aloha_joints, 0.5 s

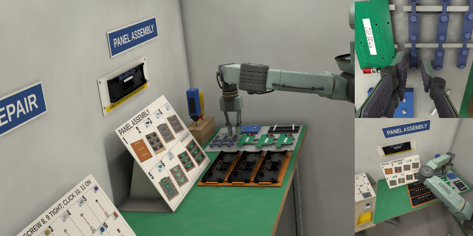R joints -39 105 96 101 76 82 22, 726 -102 34, 0 0 -100, 99 13 0, 21. Torso joints 599. Base. Camera -59 1842 694, 45 -85 -27, -89 -44 -13
[-0.678, 1.828, 1.668, 1.763, 1.334, 1.431, 0.390, 0.18, 0.599, 0.000, 0.000, 0.000]

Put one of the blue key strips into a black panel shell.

[-0.676, 1.818, 1.680, 1.767, 1.346, 1.419, 0.385, 0.18, 0.599, 0.000, 0.000, 0.000]
